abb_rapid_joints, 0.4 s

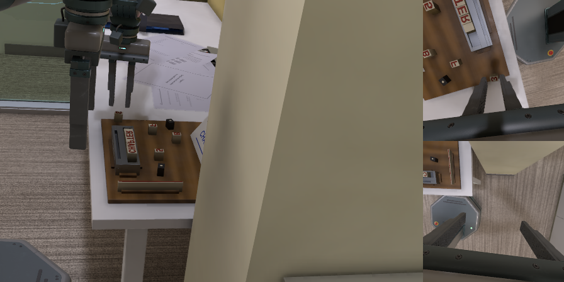R joints 11 81 -15 144 -98 95 -124, 334 -403 272, 0 0 -100, 0 -100 0, 128. L joints 66 35 -108 127 54 -79 6, 381 132 72, 0 0 -100, -100 5 0, 30. Torso joints 812. Camera 404 -1240 686, 15 88 -45, 99 -10 13
T_ROB_R: MoveAbsJ [11.1,81.1,-15.3,144.0,-98.3,94.7,-124.3], vmax, fine, tool0;
T_ROB_R: g_MoveTo 128.0;
T_ROB_L: MoveAbsJ [65.6,35.0,-107.5,127.1,54.1,-78.9,5.9], vmax, fine, tool0;
T_ROB_L: g_MoveTo 29.8;
Set_torso [812.0];

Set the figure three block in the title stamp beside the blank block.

T_ROB_L: MoveAbsJ [64.6,34.7,-108.0,125.9,53.0,-78.2,5.6], vmax, fine, tool0;
